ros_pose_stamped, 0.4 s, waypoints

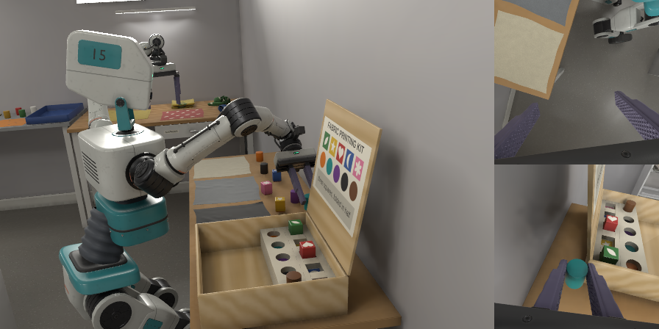R 434 -470 122, -26 -74 -62, -94 34 0, 33. L 363 380 308, -1 0 -100, -100 0 1, 128. Base. Camera -351 -1337 642, 52 79 -33, 82 -56 -5
right_pose: {position: {x: 0.4338, y: -0.4696, z: 0.1219}, orientation: {x: 0.517, y: -0.735, z: 0.253, w: 0.358}}
right_gripper: {position: 0.0331}
left_pose: {position: {x: 0.3630, y: 0.3803, z: 0.3079}, orientation: {x: 0.708, y: -0.706, z: -0.002, w: 0.004}}
left_gripper: {position: 0.1280}
base: {forward: 0.0000, left: 0.0000, turn_left: 0.000}

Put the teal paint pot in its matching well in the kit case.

right_pose: {position: {x: 0.3693, y: -0.4598, z: 0.1575}, orientation: {x: 0.523, y: -0.731, z: 0.258, w: 0.354}}
right_gripper: {position: 0.0271}
left_pose: {position: {x: 0.3628, y: 0.3802, z: 0.3081}, orientation: {x: 0.708, y: -0.706, z: -0.001, w: 0.004}}
